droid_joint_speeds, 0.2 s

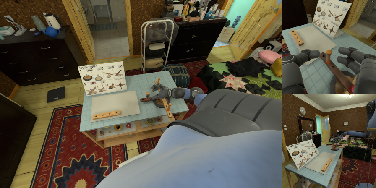R joints -31 31 28 124 -48 -15 131, 555 -443 198, 78 35 -52, 41 -91 0, 49, tips 0 -37 160, 15 35 162, -15 35 162. Torso joints 872. Base. Head -34 52. Camera 113 -50 940, 50 -34 -79, -56 -83 0

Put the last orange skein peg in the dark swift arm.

[-0.26, 0.09, 0.34, 0.29, -0.13, 0.11, 0.29, 0.67, 0.000, 0.000, 0.000, 0.000, 0.000, 0.000, 0.000, 0.000, 0.000, 0.000, 0.000, 0.000, 0.00, 0.00, 0.00]
